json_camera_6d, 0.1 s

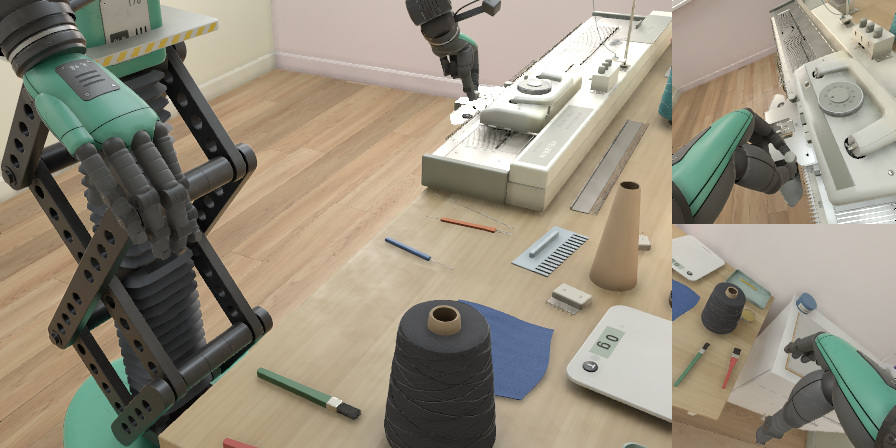R -168 -10 627, 3 87 50, 79 28 -54, 96, tips 15 -12 123, 21 106 124, 4 106 125, -13 107 122, -28 104 102. L 261 -253 1411, 27 88 39, -36 47 -80, 3, tips 15 -35 124, 16 -60 125, 6 -44 65, -10 -42 58, -22 -41 52. Camera 586, -4 -87 -50
{"right": {"position": [-0.168, -0.010, 0.627], "rotation": [0.610, -0.414, 0.675, 0.792, 0.281, -0.542], "gripper": 0.096, "thumb": [0.015, -0.012, 0.123], "index": [0.021, 0.106, 0.124], "middle": [0.004, 0.106, 0.125], "ring": [-0.013, 0.107, 0.122], "little": [-0.028, 0.104, 0.102]}, "left": {"position": [0.261, -0.253, 1.411], "rotation": [0.892, -0.072, -0.446, -0.364, 0.471, -0.804], "gripper": 0.003, "thumb": [0.015, -0.035, 0.124], "index": [0.016, -0.060, 0.125], "middle": [0.006, -0.044, 0.065], "ring": [-0.010, -0.042, 0.058], "little": [-0.022, -0.041, 0.052]}}

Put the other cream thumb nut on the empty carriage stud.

{"right": {"position": [-0.168, -0.010, 0.627], "rotation": [0.610, -0.414, 0.675, 0.791, 0.282, -0.542], "gripper": 0.096, "thumb": [0.015, -0.012, 0.123], "index": [0.021, 0.106, 0.124], "middle": [0.004, 0.106, 0.125], "ring": [-0.013, 0.107, 0.122], "little": [-0.028, 0.104, 0.102]}, "left": {"position": [0.266, -0.254, 1.419], "rotation": [0.895, -0.081, -0.439, -0.353, 0.475, -0.806], "gripper": 0.000, "thumb": [0.015, -0.041, 0.122], "index": [0.016, -0.055, 0.123], "middle": [0.006, -0.044, 0.065], "ring": [-0.010, -0.042, 0.058], "little": [-0.021, -0.041, 0.053]}}
